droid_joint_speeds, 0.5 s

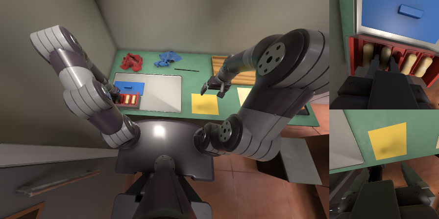R joints 10 -5 32 116 0 37 -10, 338 -238 218, 0 0 -100, 0 -100 0, 94. L joints 35 28 27 112 4 11 -36, 326 373 73, 2 0 -100, 6 -100 0, 29. Torso joints 779. Base. Camera -3 5 779, 36 3 -93, 8 -100 0

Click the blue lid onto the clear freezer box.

[0.00, 0.00, 0.00, 0.00, 0.00, 0.00, 0.00, 0.00, -0.16, -0.15, -0.19, -0.04, -0.09, 0.39, 0.23, 0.26, 0.000, 0.000, 0.000, 0.000]
